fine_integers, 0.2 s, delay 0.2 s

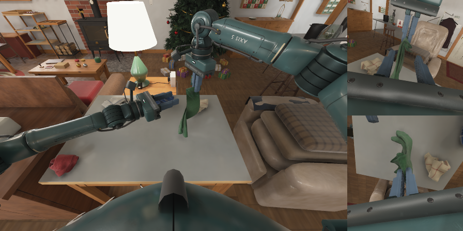R 544 -89 1040, 0 -1 -100, 88 47 0, 6. L 495 5 1027, 47 -88 -1, -88 -47 0, 42. Base. Head 0 45. Camera 111 0 1319, 71 0 -71, 0 -100 0
54450,-8879,103988,16104,26928,-62,587,49541,487,102696,15685,-9346,15536,4194,0,0,0,-7,7865

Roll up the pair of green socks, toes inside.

54441,-8900,103965,16113,26926,-67,508,49526,471,102690,15738,-9170,15393,4194,0,12,0,-7,7867
